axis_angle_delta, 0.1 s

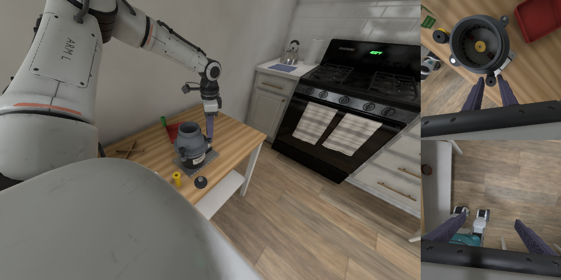R 312 -203 355, 0 0 -100, 0 -100 0, 128. L 475 408 171, 0 0 -100, 63 78 0, 35. Base. Head 45 42. Camera 129 59 563, 53 52 -67, 71 -71 0

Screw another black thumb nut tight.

left position: 0.0 0.0 -0.1; gripper: 0.0
